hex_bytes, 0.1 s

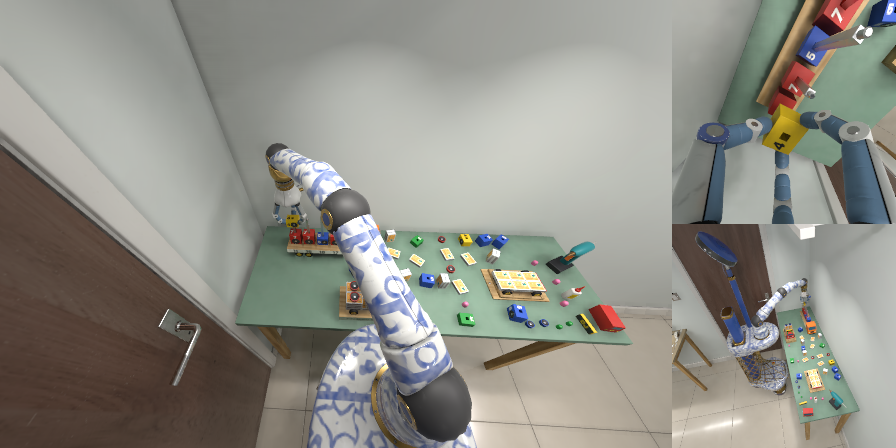R -160 608 561, 1 100 -4, -5 -4 -100, 40, tips 0 -24 144, 27 13 146, -27 13 146. Base. Camera 799, 0 75 66, 100 0 0

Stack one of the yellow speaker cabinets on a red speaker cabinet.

7FD7FD81C800800800D22800800800800800800800800800800800800
